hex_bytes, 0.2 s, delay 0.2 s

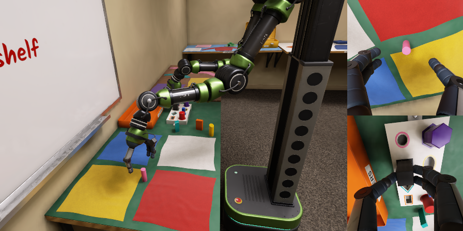R -18 537 1233, 2 100 0, 98 -2 -20, 25, tips 0 -21 145, 12 21 146, -12 21 146. L -155 520 640, 0 100 0, -60 0 -80, 90, tips 0 55 145, 12 -53 147, -12 -53 147. Base. Camera 614, -3 46 89, 100 6 0

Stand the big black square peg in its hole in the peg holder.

8017FF834800800800EBB80080080080080080080080080080080080080080080047A800800800800800800800800800800800800
